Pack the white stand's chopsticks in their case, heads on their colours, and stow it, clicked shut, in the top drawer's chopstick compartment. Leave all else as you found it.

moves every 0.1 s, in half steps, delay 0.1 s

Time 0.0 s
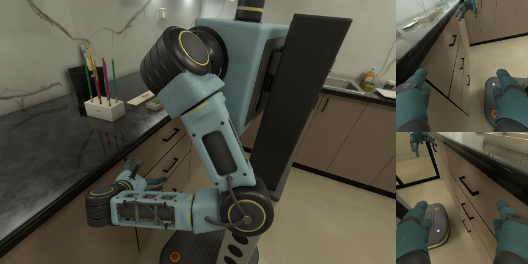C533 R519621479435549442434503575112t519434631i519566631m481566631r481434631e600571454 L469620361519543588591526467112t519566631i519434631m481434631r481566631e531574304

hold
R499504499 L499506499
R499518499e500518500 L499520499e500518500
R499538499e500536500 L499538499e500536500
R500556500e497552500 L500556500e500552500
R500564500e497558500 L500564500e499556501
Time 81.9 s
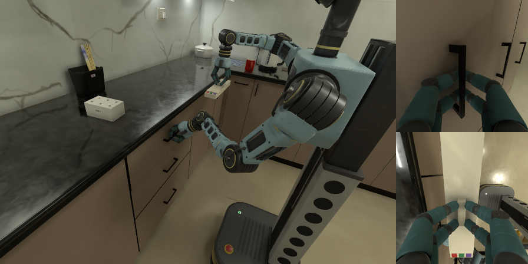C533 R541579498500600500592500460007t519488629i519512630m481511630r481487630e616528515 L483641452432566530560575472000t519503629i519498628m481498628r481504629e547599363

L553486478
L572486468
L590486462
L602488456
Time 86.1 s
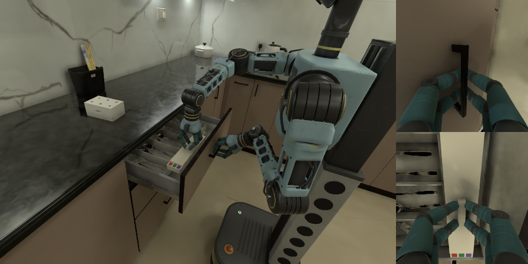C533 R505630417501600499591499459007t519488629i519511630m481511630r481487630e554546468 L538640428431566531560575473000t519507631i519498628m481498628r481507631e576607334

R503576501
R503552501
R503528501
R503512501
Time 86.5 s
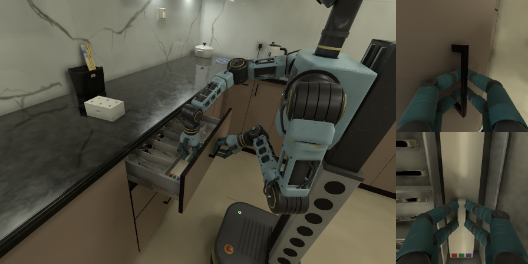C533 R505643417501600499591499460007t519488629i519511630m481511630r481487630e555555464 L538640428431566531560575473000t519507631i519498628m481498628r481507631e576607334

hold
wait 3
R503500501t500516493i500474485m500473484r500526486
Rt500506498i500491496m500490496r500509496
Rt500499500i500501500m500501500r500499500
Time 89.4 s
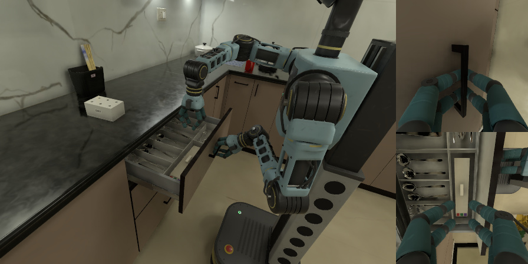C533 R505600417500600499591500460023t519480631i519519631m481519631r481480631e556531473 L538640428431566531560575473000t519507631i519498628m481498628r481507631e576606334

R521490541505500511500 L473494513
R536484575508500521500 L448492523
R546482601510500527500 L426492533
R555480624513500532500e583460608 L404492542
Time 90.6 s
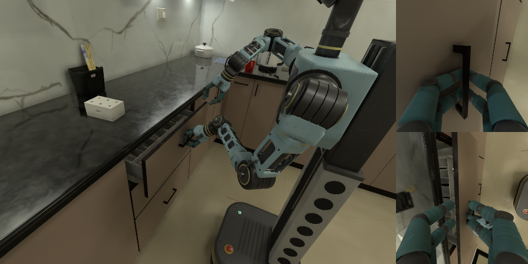C533 R527591470453587517579550465023t519480631i519519631m481519631r481480631e601523512 L499641445431566530560575473000t518507631i519498628m481498628r481508631e558604353

R536486572510502520500 L423488535
R522490543 L441488526
L455488519
L466490514i500526481
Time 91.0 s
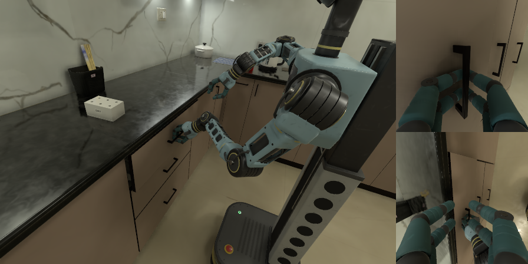C533 R532589482444580521573560467023t519480631i519519631m481519631r481480631e622530515 L486640451431566531560575473000t518507631i519498628m481499627r481508631e550600361

L476490511
R505496497501500502500 L489490505
hold
L502490499500500500500
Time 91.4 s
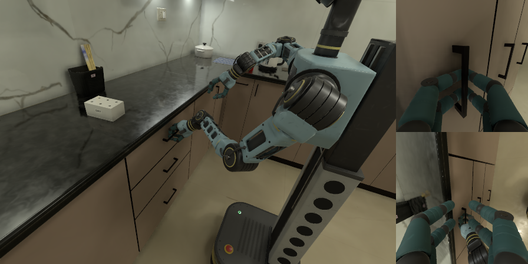C533 R532589482444580522573560467023t519480631i519519631m481519631r481480631e623530515 L482640453431566531560575473000t519507631i519498628m481499627r481508631e547598365

hold
L503490498
hold
L507488496t500486492i500513493m500513493r500479488
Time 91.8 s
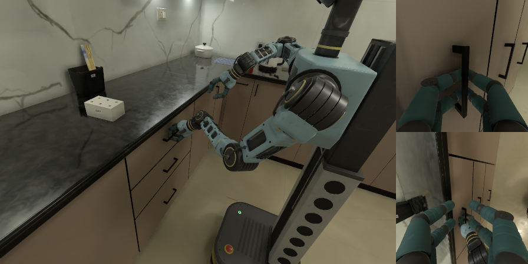C533 R532589482444580522573560467023t519480631i519519631m481519631r481480631e623531515 L482640453431566531560575473000t518507631i519498628m481499627r481508631e547598365

L512486492t500499499i500497502m500497502r500498499
L523480488t500511500i500484503m500483503r500510500
R502498496 L540468481t500511499i500484503r500510499
L560456471t500509498i500486502m500486502r500509498
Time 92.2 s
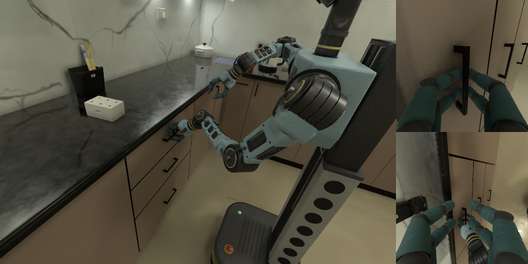C533 R532589482444580522573560467023t519480631i519519631m481519631r481480631e623531515 L483639453431565531560576473008t519516632i519492630m481491630r481516633e548598364

L583448459t500504499r500504498
L603452449t500501500r500501499e545528448
L615462443t500499500r500499500e551528442
L615472446t500498500
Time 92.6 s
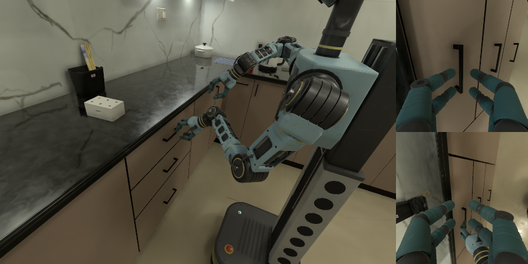C533 R532589482444580522573560467023t519480631i519519631m481519631r481480631e623530515 L496630447431565531560576473024t519521631i519481631m481482631r481521631e553602358

L598482452
L572490464
hold
L519502488
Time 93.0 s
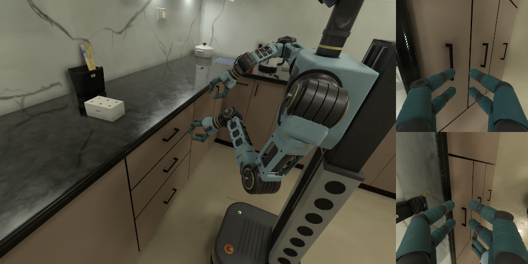C533 R533589482444580522573560467023t519480631i519519631m481519631r481480631e623531515 L511627440431565531560576473022t519519631i519481631m481482631r481519631e561605349

hold
hold
hold
hold
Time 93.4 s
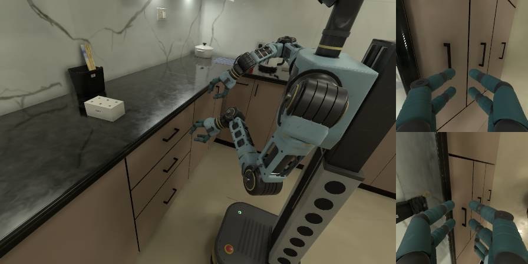C533 R532589482444580522573560467023t519480631i519519631m481519631r481480631e623530515 L512627440431566531560575473022t519519631i519481631m481482631r481519631e562606349

hold
hold
hold
hold
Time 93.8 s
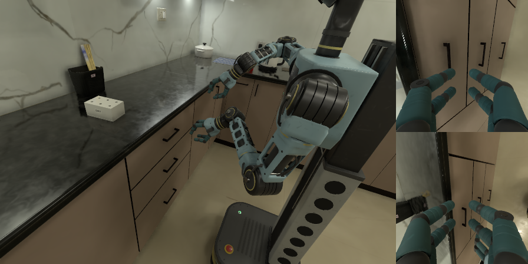C533 R532589482444580522573560467023t519480631i519519631m481519631r481480631e623530515 L512627440431566531560575473022t519519631i519481631m481482631r481519631e562606349

hold
hold
hold
hold
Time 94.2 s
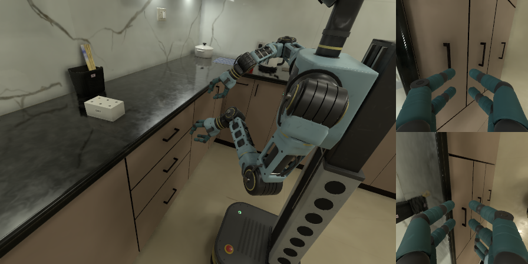C533 R532589482444580522573560467023t519480631i519519631m481519631r481480631e623530515 L512627440431566531560575473022t519519631i519481631m481482631r481519631e562606349

done
